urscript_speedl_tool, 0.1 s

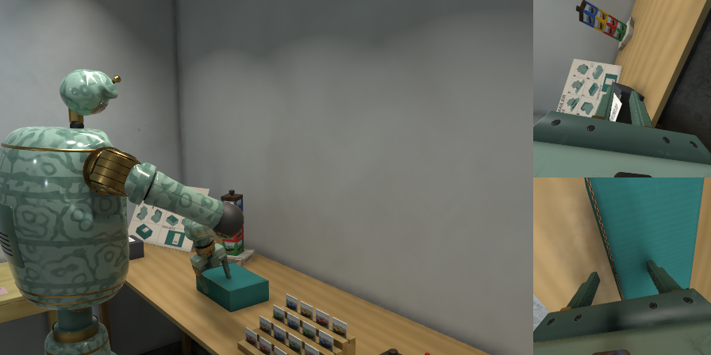R -176 629 1562, 24 96 18, 77 -30 56, 83. L -683 601 1916, 91 21 36, -13 96 -25, 28. Base. Camera 1459, 0 17 99, 100 1 0

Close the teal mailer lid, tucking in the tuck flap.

speedl(in_tool([0.001, 0.045, -0.136, 0.00, 0.00, 0.00]), a=5) # right
rq_move(63) # right
speedl(in_tool([-0.212, -0.002, -0.051, -0.01, 0.06, 0.41]), a=5) # left
rq_move(197) # left
set_base([0.000, 0.000, 0.00])
